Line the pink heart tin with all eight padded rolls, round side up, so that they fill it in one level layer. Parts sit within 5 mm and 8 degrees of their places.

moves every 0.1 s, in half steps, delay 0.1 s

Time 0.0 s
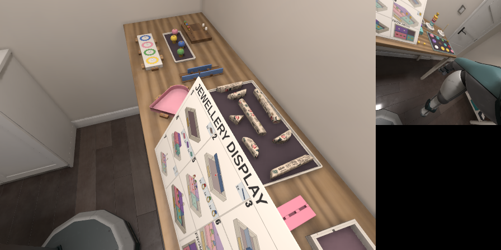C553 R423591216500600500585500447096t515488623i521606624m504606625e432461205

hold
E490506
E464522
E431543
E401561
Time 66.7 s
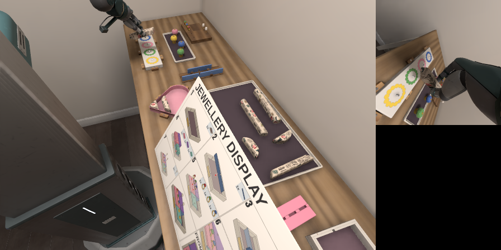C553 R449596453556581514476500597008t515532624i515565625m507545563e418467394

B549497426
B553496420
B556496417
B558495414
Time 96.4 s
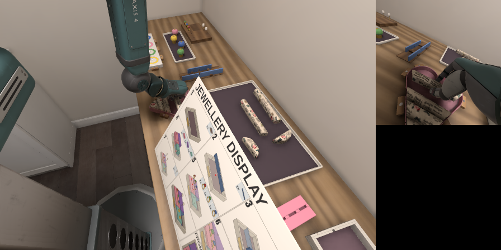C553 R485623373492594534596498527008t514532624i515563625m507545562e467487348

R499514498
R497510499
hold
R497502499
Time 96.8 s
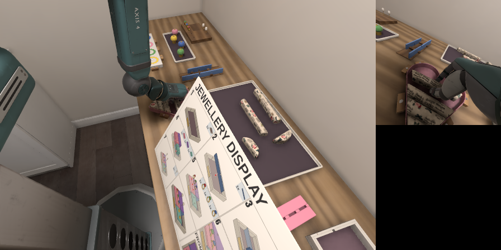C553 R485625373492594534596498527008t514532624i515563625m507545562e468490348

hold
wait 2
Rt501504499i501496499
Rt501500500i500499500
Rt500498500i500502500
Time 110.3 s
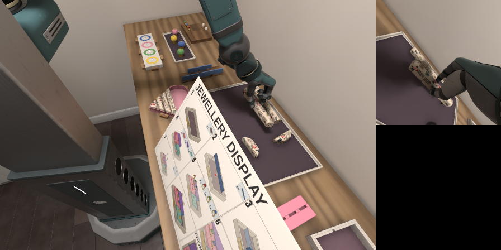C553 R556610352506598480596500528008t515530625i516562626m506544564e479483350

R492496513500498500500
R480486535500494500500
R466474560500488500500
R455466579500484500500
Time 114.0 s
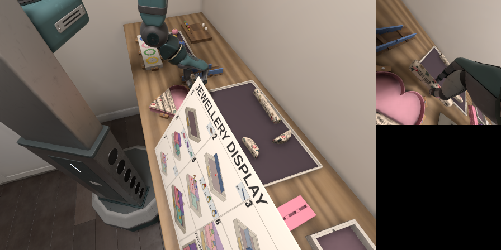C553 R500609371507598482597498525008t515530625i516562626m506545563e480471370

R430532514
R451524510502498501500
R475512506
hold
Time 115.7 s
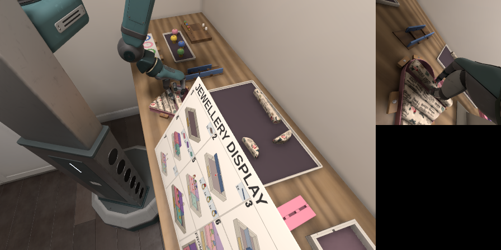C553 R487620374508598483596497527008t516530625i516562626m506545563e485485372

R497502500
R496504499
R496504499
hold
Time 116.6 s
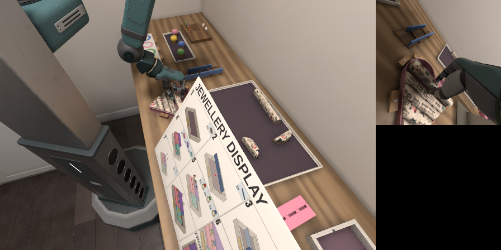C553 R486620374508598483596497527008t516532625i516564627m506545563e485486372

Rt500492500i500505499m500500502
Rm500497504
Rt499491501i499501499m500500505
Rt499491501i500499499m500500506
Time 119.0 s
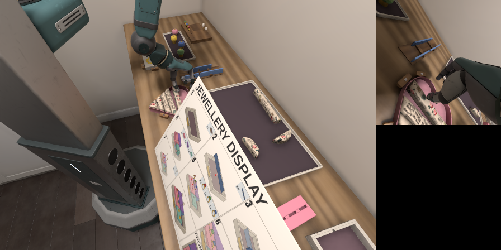C553 R496620387510598484591498541026t515518625i515575626m506543574e483482383

R511514506500500500500
R500516503
R496516499
R490512497
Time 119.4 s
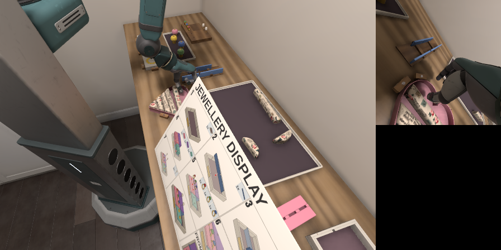C553 R497623388510598484591498541026t515518625i515575626m506543574e483484384

R485504496
R484500495
R488500496
R492502497
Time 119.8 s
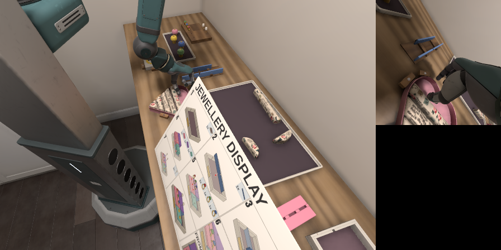C553 R494624387510598484591497541026t515518625i515575626m506543574e484486384

R496500499
R500494500
R502486501
R502470501
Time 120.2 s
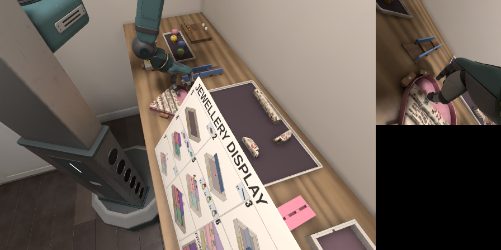C553 R494623387510598484591498541026t515518625i515575626m506543574e484485384

R502456501
R502452501
R500458500
R500472500
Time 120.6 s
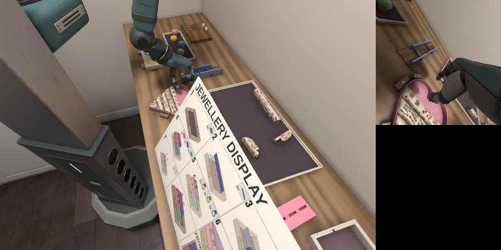C553 R494614387510598484591497541026t515518625i515575626m506543574e480475383

R501484498
R500492500
hold
R500500500
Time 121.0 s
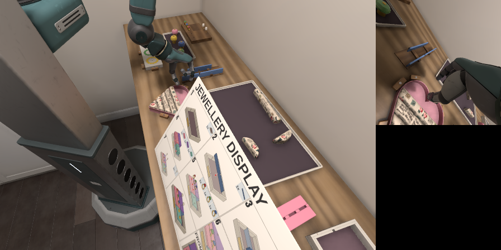C553 R494611387510598484591498541026t515518625i515575626m506543574e480473383

hold
R500496500t500506500i500494500
R500474500t500505499i500495499
R500452500t500505500i500495500
R500448500t500503499i500496499
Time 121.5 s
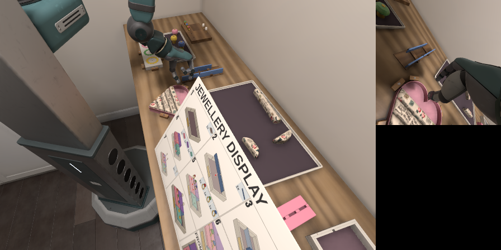C553 R494606387510598484591497541019t515523624i515570625m506543574e477467382

R498460499t501506499i501493499m500500497
R500480500t500501500i500498500m500501500
R500494500t500503500i500496500m500500499
Rt499498501i499503501m500500502
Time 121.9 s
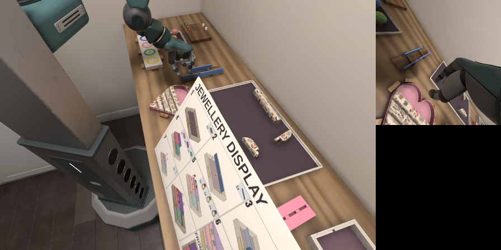C553 R494601387510598484591497541014t515526624i516566625m507544573e474462382

hold
Rt500498500 B500500501
Rt500499500 B499500508
B499500517
B498500521
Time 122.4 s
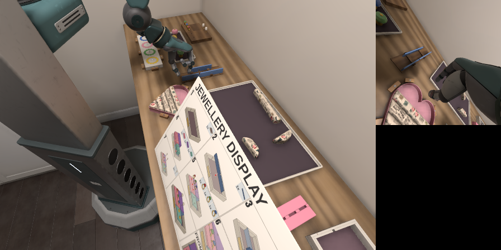C553 R494601387510598484591498541016t515525624i515568626m507543574e473462382

B499500513
hold
hold
hold
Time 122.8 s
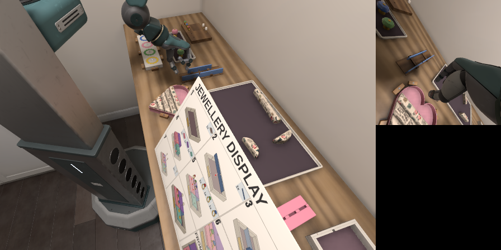C553 R492601390511598484589497545016t515524624i515568626m507543574e472462385

hold
R530504489500504500500
R565508477500510500500
R593512466500514500500
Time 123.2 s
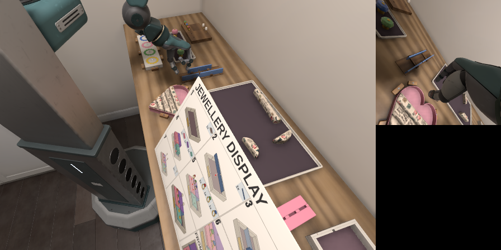C553 R496602389510598484590498543016t515524624i515568626m507543574e473462382

R606514460499514502500
R614516456499514502500
R617516456500514500500
R617514456500512500500
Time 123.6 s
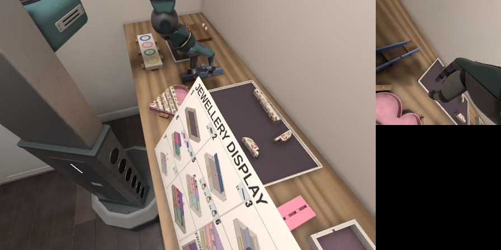C553 R515605382508598483594499534016t515524624i515568626m507543574e476465377

R616514457498510499500
R614514456498508499500
R613516458500508500500
R616514457500508500500
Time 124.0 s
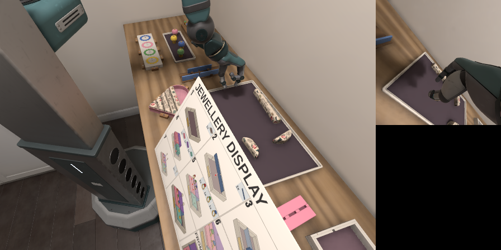C553 R542608372506598482596499526016t515524624i515568626m507543574e481476369

R613514458500506500500
R602514461498506499500
R590512466
R569508475498504499500
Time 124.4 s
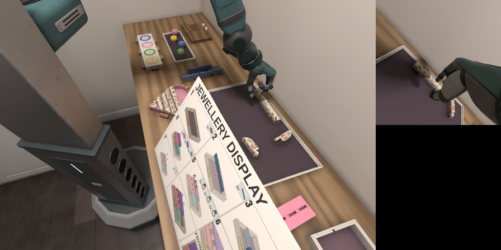C553 R565612364504598481598500521016t515524624i515568626m507543574e485489365

R547506482
R523504491
hold
hold
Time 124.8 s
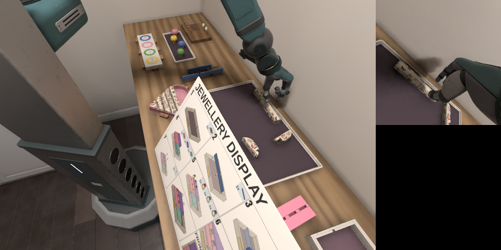C553 R574613361504598481598500520016t515524624i515568626m507543574e486494364

hold
R498510509
R496522517500498500500
R492534525500496500500
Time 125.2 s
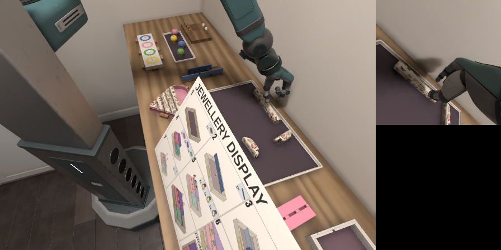C553 R573614362504598481598500521016t515524624i515568626m507543574e486495365

R492536528498494499500
R494536519
R498530509
R500522503
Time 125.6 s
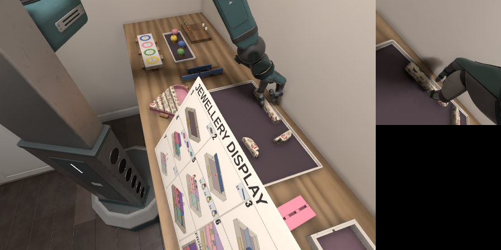C553 R572621366505598481597500524016t515524624i515568626m507543574e487501367

R502514501
hold
hold
hold
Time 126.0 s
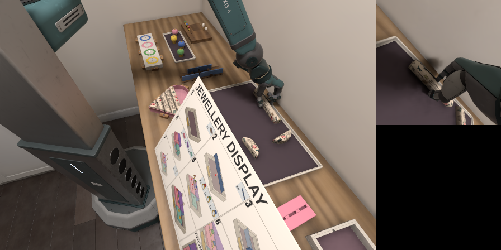C553 R572624366505598481597500524016t515524624i515568626m507543574e487503367

hold
Rt500505500i500494500
hold
Rt500505500i500493500
Rt500504500i501493500
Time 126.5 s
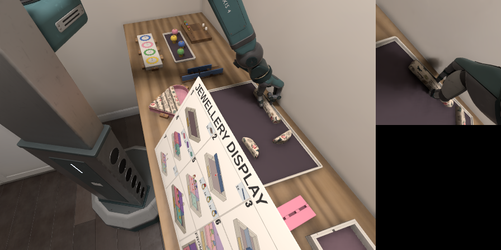C553 R572624366505598481597500524010t515528624i515563626m507543574e487503367

Rt500501500i500497499
Rt501504499i501494498m500500499
Rt501508498i501492497m500500497
R499490502
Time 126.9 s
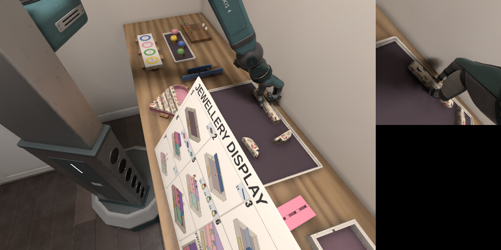C553 R572624366505598481597500524009t515528625i515561625m507543574e487503367

R499478502t500509498i501492498m500500497
R500464500m500500497
R500454500m500500497
R500452500t501509498m500500497
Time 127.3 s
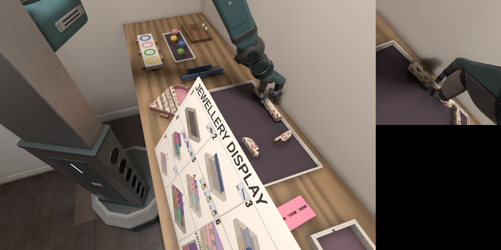C553 R572619366505598481597499524008t515529624i515561626m507544570e487499367

R500456500
R500468500m500500497
R498480499
R500490500
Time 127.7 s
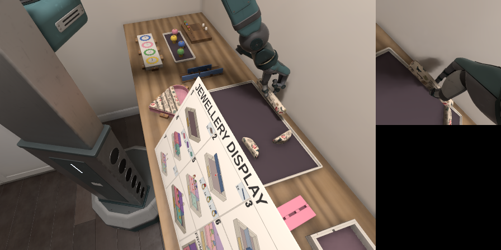C553 R572610366505598481597499524008t515529624i515561626m507544567e486491367

Rm500500497
hold
hold
R482490500513520509500m500501498
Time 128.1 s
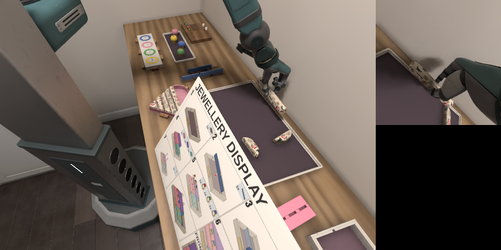C553 R572610366505598481597500524008t515529624i515561626m507544564e486490367

R462480499528540519500
R446478498539560528500
R435484499541572532500
R429488500539578534500
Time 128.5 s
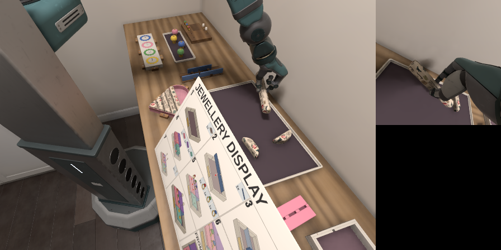C553 R561606367485599508598516487009t515529624i515561626m507545563e484482365

R428492501535582536500
R425496501532584536500
R424498503527586536500
R422502501521586537500
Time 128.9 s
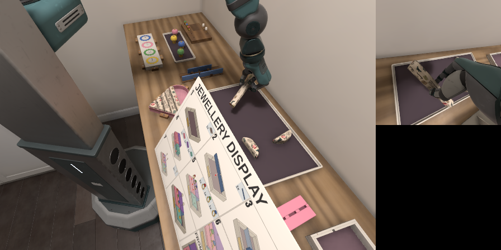C553 R547605369477589539573542446009t515529624i515561626m507545563e482477364

R421504503515588537500
R420504504510588538500
R417506508503588539500
R416508509497588540500
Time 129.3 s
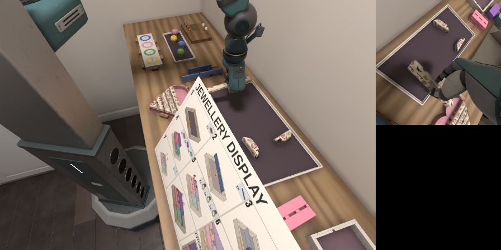C553 R531605370487580559516560422009t515529624i515561626m507545563e480473364

R417510510490588539500
R417512513483586541500
R415514516475582542500
R415518519468580541500
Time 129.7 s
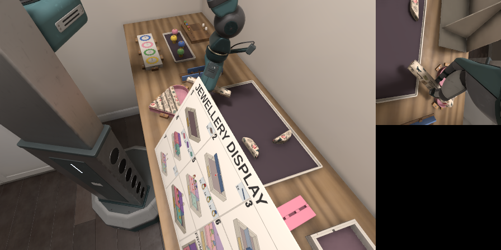C553 R512608373503585553444545431009t515529624i515561626m507545563e480472367

R416520517460576540500
R423522516457566537500
R434524515460554531500
R451524511466540524500
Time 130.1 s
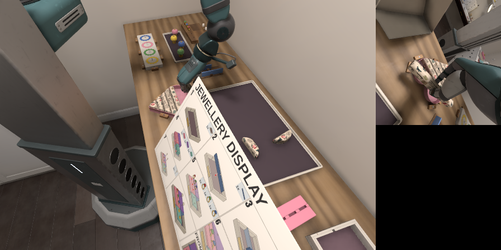C553 R496613375499597525409510460009t515529624i515561626m507545563e482479374

R467522508474526517500
R482514503487514509500
hold
hold
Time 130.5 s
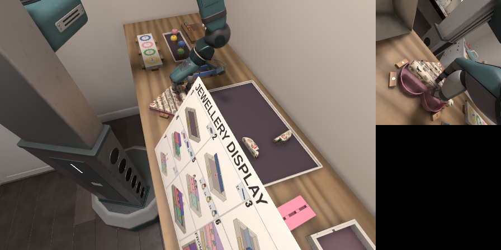C553 R491616375494599514404498471009t515529624i515561626m507545563e484484376

hold
R501510498
R502518494501500498500
R501518496
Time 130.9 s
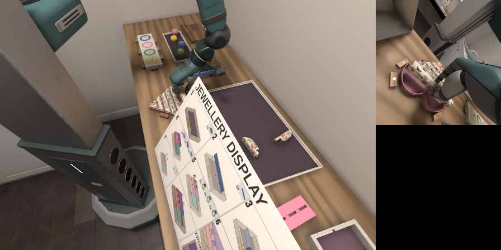C553 R491618375494599514404498471009t515529624i515561626m507545563e484485376

R500512497
R497508500
R497504500
R497502503
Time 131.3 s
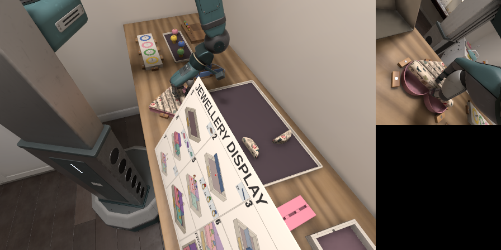C553 R491620375494599515404499471009t515529624i515561626m507545563e484487375

R498502506499500502500
hold
R499504502
R498506499
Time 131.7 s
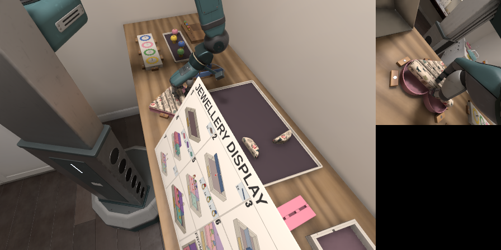C553 R491620375494599514404498471009t515529624i515561626m507545563e485487376

hold
hold
R501504498
hold
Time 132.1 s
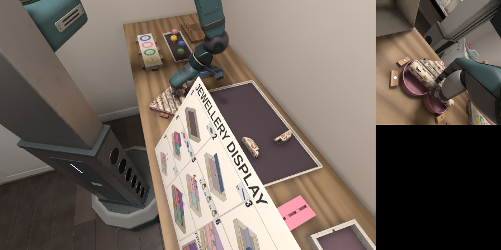C553 R490620375493599514404498471009t515529624i515561626m507545563e485488376

hold
hold
hold
Rt501506499i501495499
Rt500502500i500498500
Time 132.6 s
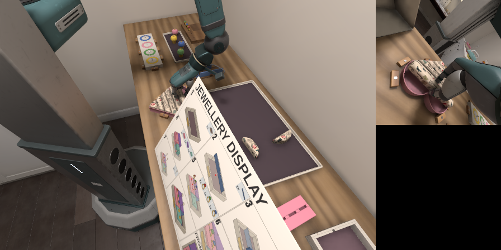C553 R491620375493599514404498472009t515529625i515561626m507545563e485488376

Rt500499500i500501500
Rt500497500i500504500
Rt500497500i500505500
hold
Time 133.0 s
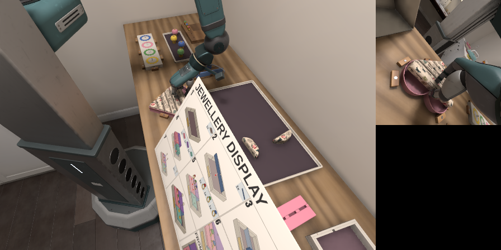C553 R491620375494599514404498472013t515526625i515562625m507545563e485488376

Rt500500499
Rt500501500i499504501
Ri499504501
Ri499505501
R497502500
R497492500i499506501
R497480500
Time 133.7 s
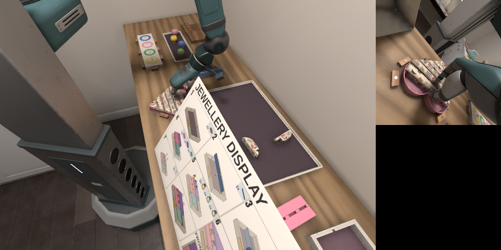C553 R490620375494599514404498472014t515526625i515565626m507545563e485487376

R500464500i500502500m500499503
R500456500i501499499m500499506
R500456500i501498499m499500507
R500464500m499500507
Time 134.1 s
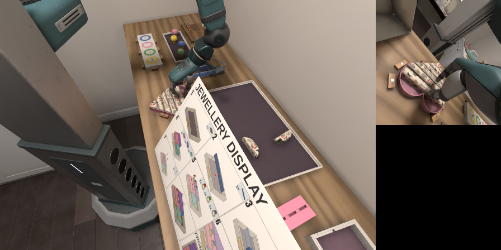C553 R490613375494599514404498471015t515526625i515568626m507544566e482480376

R500476500i500499500
R500488500t500501499m500500502
Rm500500502
R500498500m500500502
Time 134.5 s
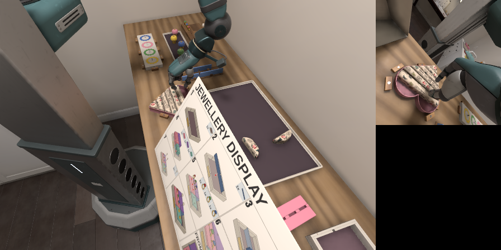C553 R490608375494599514404498471014t515527625i515567625m506544571e481477376

hold
Rm500500502
B501500500
B510500493
R500500500 B526500482
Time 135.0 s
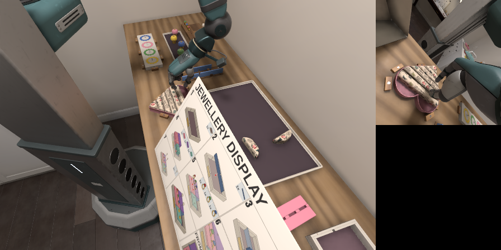C553 R490608375494599514404498471013t515527624i515567625m506543574e481477376

B542499470
R502502507 B551498463
B553498461
B548498466
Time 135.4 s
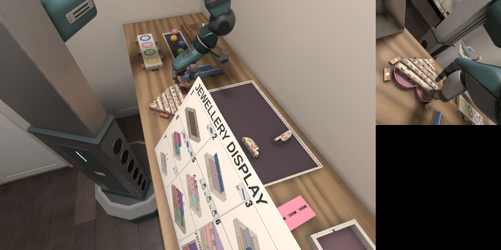C553 R496608385495599515402498480013t515527624i515567625m506543574e487477387

B537499475
B521500487
hold
hold
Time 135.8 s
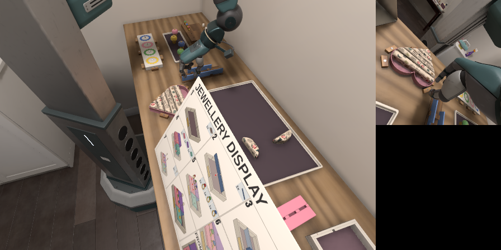C553 R500609392496599515401498486013t515527624i515567625m506543574e491477393

hold
hold
hold
hold
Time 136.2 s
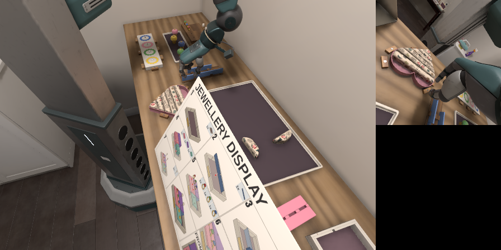C553 R500608391496599515401498486013t515527624i515567625m506543574e491477393

hold
R521502478511492486500t500496501i500503500
R546504453522482469500
R564506429526472455500t500496500i500503500
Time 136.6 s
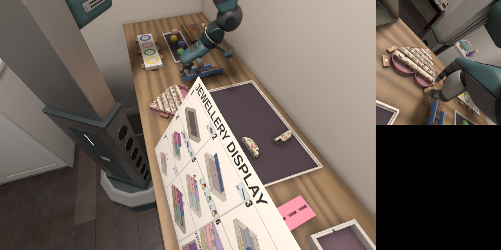C553 R503609388502598520402505482015t515526624i515568625m506543574e490475389

R576506418522462446500
R584506416516454441500
R585508417507448443500
R587508415499444445500
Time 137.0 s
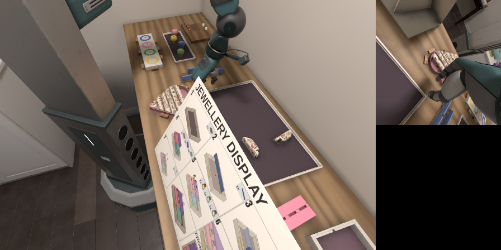C553 R517610374526589537416539463019t515523624i515570626m506544574e487472379

R588508416489442446500
R590506417481438448500
R589506419474436451500
R590504417465436454500
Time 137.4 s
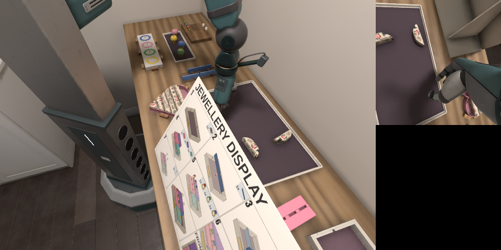C553 R539611355540578548464561429019t515523624i515570626m506544574e485476367

R589506414458438457500
R588504416451438462500
R586504420446442466500
R580504430447448471500
